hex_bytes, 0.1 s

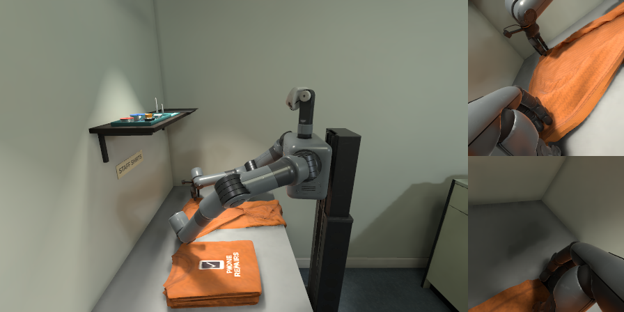R -283 704 1341, 1 100 -8, -29 7 95, 31, tips 17 23 124, 26 71 124, 6 71 125, -15 71 121. L -257 702 917, -4 99 13, 28 14 -95, 32, tips 17 -23 124, 26 -71 125, 6 -71 125, -15 -71 121. Base. Camera 722, -1 29 96, 100 2 0

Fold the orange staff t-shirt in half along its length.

807806805800800800AA380080080080180980C800800800800800800800800800800800800A6A800800800800800800800800800800800800800800800
